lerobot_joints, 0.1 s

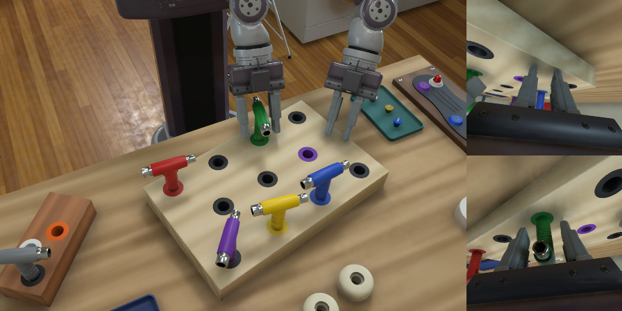R joints -25 28 28 87 -56 19 83, 548 -25 76, 50 -6 -87, 12 99 0, 50. L joints 3 26 45 70 70 28 -106, 593 118 63, 46 -42 -78, 68 74 0, 24. Torso joints 700. Camera 1090 -256 690, -61 20 -76, 32 95 -1
{"right_j1.pos": -25.1, "right_j2.pos": 27.7, "right_j3.pos": 27.9, "right_j4.pos": 87.3, "right_j5.pos": -55.9, "right_j6.pos": 18.7, "right_j7.pos": 82.9, "right_grip.pos": 53, "left_j1.pos": 3.0, "left_j2.pos": 25.9, "left_j3.pos": 45.0, "left_j4.pos": 69.6, "left_j5.pos": 70.1, "left_j6.pos": 28.0, "left_j7.pos": -106.3, "left_grip.pos": 26, "t1.pos": 700.2}

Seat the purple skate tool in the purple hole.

{"right_j1.pos": -25.1, "right_j2.pos": 26.7, "right_j3.pos": 23.7, "right_j4.pos": 90.0, "right_j5.pos": -50.1, "right_j6.pos": 20.3, "right_j7.pos": 76.8, "right_grip.pos": 53, "left_j1.pos": 2.9, "left_j2.pos": 26.3, "left_j3.pos": 45.0, "left_j4.pos": 69.4, "left_j5.pos": 70.1, "left_j6.pos": 27.7, "left_j7.pos": -106.3, "left_grip.pos": 26, "t1.pos": 699.9}
